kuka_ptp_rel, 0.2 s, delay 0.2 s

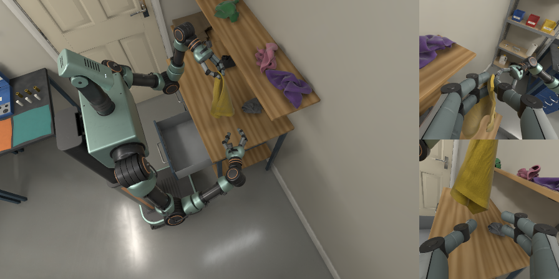R joints 5 22 106 93 -68 4, 520 -122 1100, 37 91 -17, 89 -29 37, 37, tips 0 -27 146, 12 26 147, -12 26 146. L joints 42 7 119 65 -105 83, 526 72 1321, 36 -81 -46, -87 -47 15, 0, tips 0 10 146, 12 -7 148, -12 -4 147. Torso joints 807. Base. Camera 277 -608 2148, 10 43 -90, 93 -35 -6

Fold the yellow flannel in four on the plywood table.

R: GRIP(37.0)
L: PTP_REL {A1 0.06, A2 -0.64, A3 -0.30, A4 -0.93, A5 -0.45, A6 6.42}
